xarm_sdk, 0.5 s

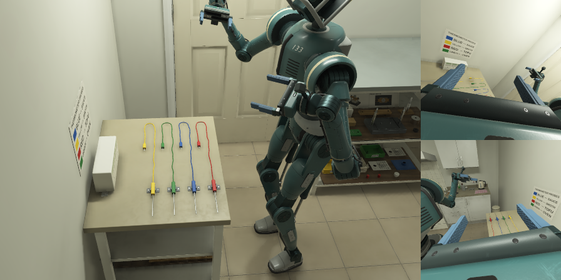R 365 -243 435, 26 96 -7, 95 -25 18, 110. L 354 337 460, 72 -69 -7, -64 -69 34, 110. Base. Camera 778 1357 1144, -19 -75 -63, -97 23 3
right.set_servo_cartesian([364.9, -243.0, 435.4, 111.6, -79.1, 143.5])
right.set_gripper_position(850)
left.set_servo_cartesian([354.2, 337.1, 460.4, 101.7, -69.9, 35.0])
left.set_gripper_position(850)
base.move(0.0, 0.0, 0.0)

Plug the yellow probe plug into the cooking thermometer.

right.set_servo_cartesian([365.0, -243.0, 435.6, 111.6, -79.1, 143.5])
left.set_servo_cartesian([354.2, 337.1, 460.7, 101.7, -69.9, 35.0])
base.move(20.5, 23.8, 3.7)
